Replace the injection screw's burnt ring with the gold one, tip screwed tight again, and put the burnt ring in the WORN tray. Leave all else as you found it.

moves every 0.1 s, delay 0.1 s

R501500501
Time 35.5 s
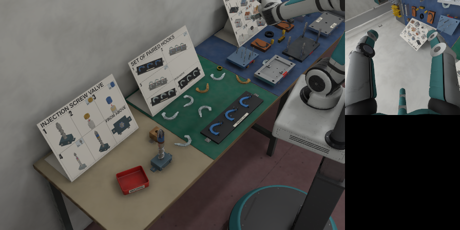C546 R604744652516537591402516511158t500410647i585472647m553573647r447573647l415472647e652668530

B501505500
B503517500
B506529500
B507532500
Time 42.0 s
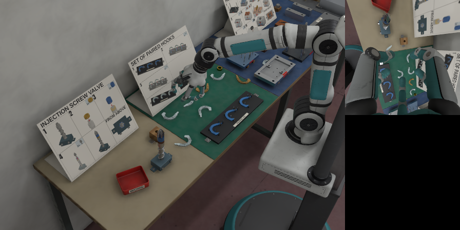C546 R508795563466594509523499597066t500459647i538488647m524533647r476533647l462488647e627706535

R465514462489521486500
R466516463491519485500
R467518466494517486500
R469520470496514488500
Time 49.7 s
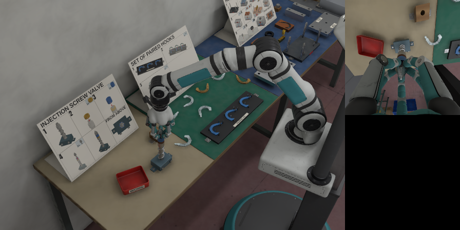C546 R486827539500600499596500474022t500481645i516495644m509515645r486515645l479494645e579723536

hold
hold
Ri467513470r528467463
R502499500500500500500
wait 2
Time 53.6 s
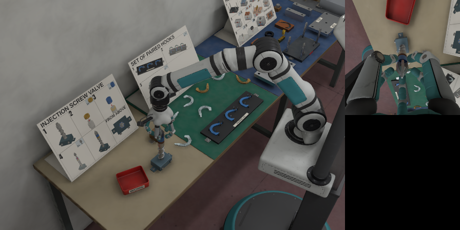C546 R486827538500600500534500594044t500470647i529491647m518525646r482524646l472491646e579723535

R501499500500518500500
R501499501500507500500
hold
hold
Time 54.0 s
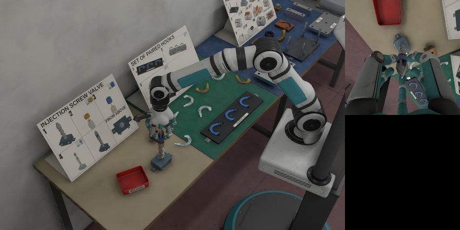C546 R485827538500600500555500584044t500470647i529491647m518525646r482524646l472491646e579723535

Rt500502499i499500500m499499500r501499500
Rt500506499i495501500m497496500r503497500l504502500
Rt500509500i492502500m495494500r505494500l507503500
Rt500504500i490503500m494492500r503496500l509503500
Rt500504500i495502500m497496500r503496500l504501500
Rt500499500i496501500m497496500r503496500l504501500
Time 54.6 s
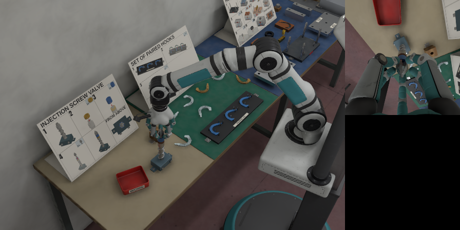C546 R485827538500600500554500584031t500477647i522493647m514519647r486520647l477493647e579723535

Rt500507497i493502496m496494496r505493496l507502496
Rt500513494i484505491m491487491r509487491l516505491
R501499500500498500500t500518490i478507485m487482486r512483486l522507486
R502498500500489500500t500512494i484505491m492488492r508489492l515505491
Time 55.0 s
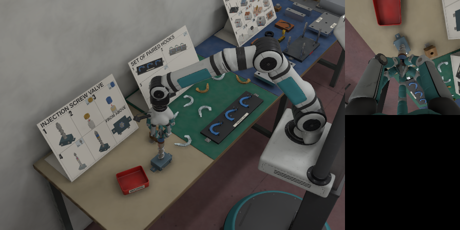C546 R485827538500600500554500584024t500478646i519494646m511516646r489516645l480494646e579723535

R502498500500478500500i486504492m493489493r507490493l514504492
R502498500500465500500
R502498501500454500500t500512494i484505491m492486491r509488492l516504491
R502498501500450500500t500514493i481506489m490484489r510486490l518505489
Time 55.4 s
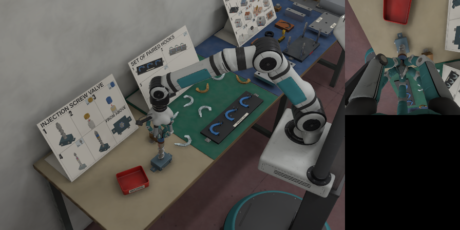C546 R485827538500600500526500597024t500479646i519494646m511516645r489516645l481494645e579723535

R502498501500449500500t500516492i479506487m489483488r511484489l521505488
R502498501500449500500
R502498501500449500500
R502498501500449500500t500515491l520505488
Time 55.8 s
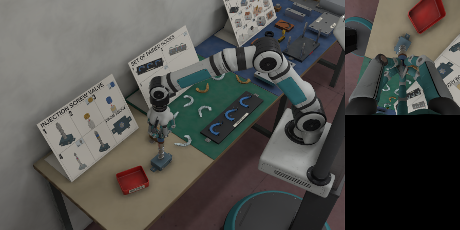C546 R485827538500600500452500588023t500479646i519494646m511516645r489516645l481494645e579723535

R502498501500449500500
R503498501500449500500
R503498501500449500500
R502498501500449500500
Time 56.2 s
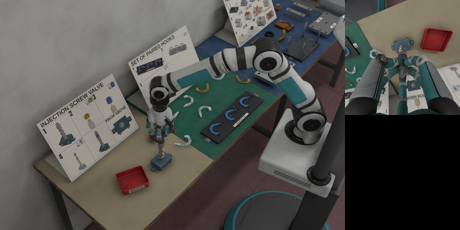C546 R485827538500600500405500530023t500480645i519494646m511516645r489516645l481495645e579723535

R502498501500449500500
R502498501500449500500
R502498501500449500500
R502498502500449500500
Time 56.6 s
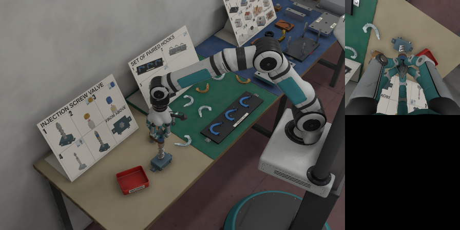C546 R485827538500600500415500447023t500480645i519494646m511516645r489516645l481495645e579723535

R502498502500449500500
R502498502500449500500
R502498502500449500500
R502498502500449500500
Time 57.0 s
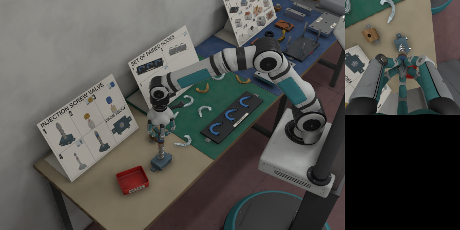C546 R485827538500600499475499403023t500480645i519494646m511516645r489516645l481495645e579723535

R502498502501449500500
R502498502501449500500m490482487l521504487
R502498502500449500500
R502498502500449500500
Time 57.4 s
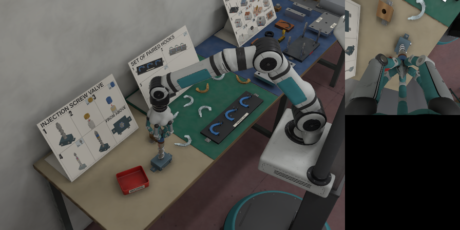C546 R485827538500600500541500409023t500480645i519494645m511516645r489516645l481495645e579723535

R502498502500450500500
R502498501500458500500
R501498501500468500500
R501498501500482500500
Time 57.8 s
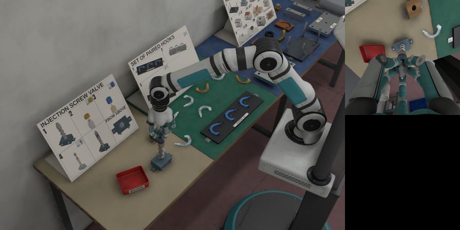C546 R486827538500600500590500457023t500480645i519494645m511516645r489516645l481494645e579723535

hold
R501498502500499501500
hold
R501498501500500500500
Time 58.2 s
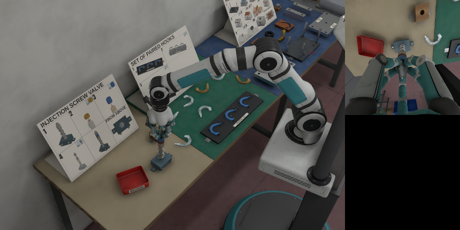C546 R486827538500600500596500473023t500480645i519494645m511516645r489516645l481494645e579723535

hold
Rt500513493i483505490m492486491r509488492l517503490
R501498501500502500500t500505498i493502497m497494497r503495497l507501497
R501498501500504500500t500499500i501500500m501500500r499500500l500500501
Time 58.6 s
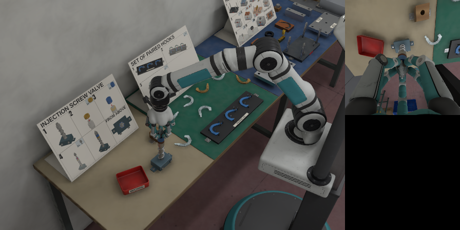C546 R486827538500600500596500473023t500480645i519494646m511516645r489516645l481494645e579723535

R502498501500506500500l499500500
R502498501500508500500t500499500m500500499r500500499
R501499501500513500500i500500499m500500499r500500499l500499499
R501499501500520500500t500498499i502499499m501502499r499502499l499498499
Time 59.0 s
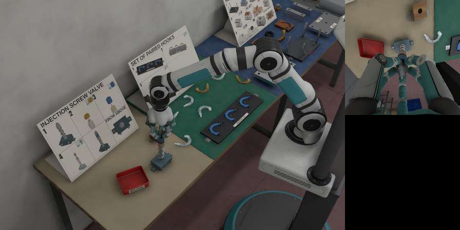C546 R486827538500600500594500465027t500478646i520494646m512517645r487517645l478495646e579723535

R501499501500533500500t500493500i508497500m505507500r495505500l495496499
R502499500500545500500m505507501r494507501l493496500
R502499500501550500500t500495501i506498501
R501499500501551500500i503499501m502502501r498503501l497499501
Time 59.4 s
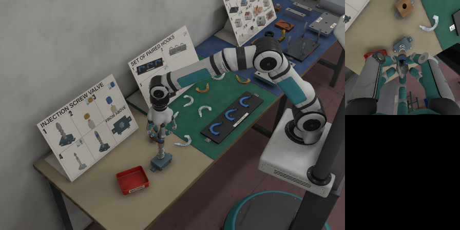C546 R486827538500600500567499426039t500472646i526492645m515522645r484522645l474492645e579723535

R501499500500552500500m501501501
R502499500500552500500
R502498500500551500500t500499500
R501498500500551501500
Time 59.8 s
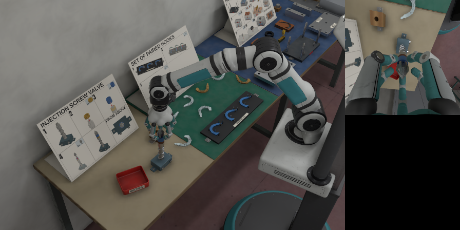C546 R486827538501600500497500400045t500470646i528491646m517525646r482525646l471490646e579723535

R501499501500552501500
R502499501500552500500
R501499500500551500500
R501499500500551500500
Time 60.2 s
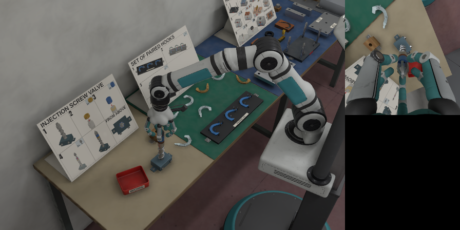C546 R486827538500600500421500438045t500470646i528491646m517525646r482525646l471490646e579723535

R502499500500551500500
R502499501500551500500
R501499501500551500500
R501499501500552500500
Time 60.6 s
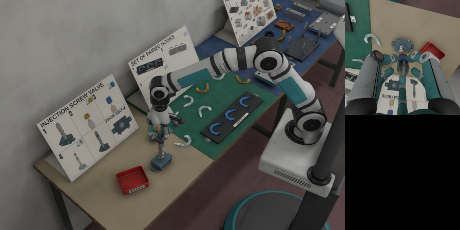C546 R486827538500600500400500510045t500469646i528491646m517525646r482525646l471490646e579723535

R502499500500552500500
R502498500500551501500
R501498500500551501500
R501499500500552500500
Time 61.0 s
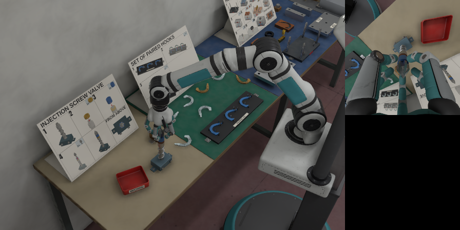C546 R486827538500600500429500570045t500469646i528491646m517525646r482525646l471490646e579723535

R501499501500552500500
R502499501500551500500
R502499500500550501500
R502499500500543501500
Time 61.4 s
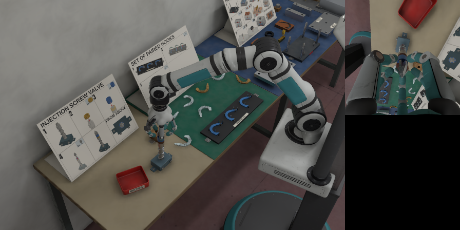C546 R485827538500600500498500600045t500469646i528491646m517525646r482525646l471490646e579723535

R501498500500534500500
R501499501500520500500
R501499501500507500500
R502499500
